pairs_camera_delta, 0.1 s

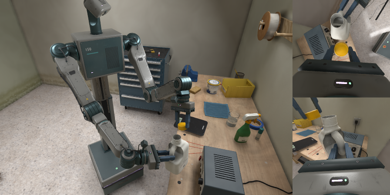R 119 277 825, 97 2 24, 21 44 -87, 23. L 185 138 880, 3 98 18, -72 -10 69, 46. Camera 1768, 0 -83 -55

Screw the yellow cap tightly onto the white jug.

R: position x=+0 y=+0 z=+0 rotation rx=+0.0 ry=+0.1 rz=-0.2 grip=-7 | L: position x=-25 y=-13 z=-21 rotation rx=-3.1 ry=-21.7 rz=-3.5 grip=-6
